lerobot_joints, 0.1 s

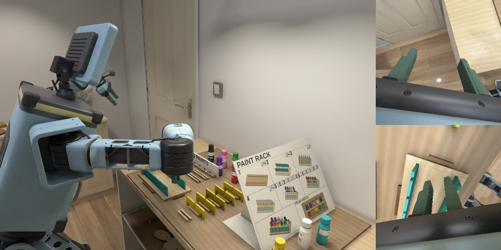R joints 117 46 -99 113 -91 83 -56, 457 -205 91, -1 0 -100, -84 -54 1, 20. L joints 115 86 -53 130 -90 93 13, 414 396 339, 57 0 -82, -41 -86 -29, 70. Torso joints 423. Base. Camera -34 -1067 651, 52 80 -30, 84 -55 -1
{"right_j1.pos": 116.5, "right_j2.pos": 46.5, "right_j3.pos": -98.6, "right_j4.pos": 113.0, "right_j5.pos": -91.4, "right_j6.pos": 82.8, "right_j7.pos": -55.8, "right_grip.pos": 18, "left_j1.pos": 115.1, "left_j2.pos": 86.2, "left_j3.pos": -52.7, "left_j4.pos": 130.0, "left_j5.pos": -90.1, "left_j6.pos": 93.4, "left_j7.pos": 12.7, "left_grip.pos": 64, "t1.pos": 422.8, "forward.pos": 0.0, "left.pos": 0.0, "turn_left.pos": 0.0}

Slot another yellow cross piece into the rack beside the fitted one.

{"right_j1.pos": 116.7, "right_j2.pos": 51.5, "right_j3.pos": -99.7, "right_j4.pos": 113.4, "right_j5.pos": -91.6, "right_j6.pos": 82.1, "right_j7.pos": -51.5, "right_grip.pos": 18, "left_j1.pos": 114.8, "left_j2.pos": 86.4, "left_j3.pos": -52.9, "left_j4.pos": 130.1, "left_j5.pos": -90.3, "left_j6.pos": 93.1, "left_j7.pos": 12.8, "left_grip.pos": 64, "t1.pos": 424.3, "forward.pos": 0.0, "left.pos": -0.1, "turn_left.pos": 0.0}
